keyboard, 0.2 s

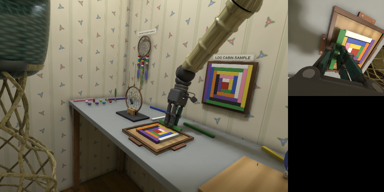R 145 237 684, -21 97 -15, -75 -25 -61, 15. Camera 289, 1 18 98, 100 -8 0

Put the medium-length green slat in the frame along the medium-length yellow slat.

> f6 s1 x15
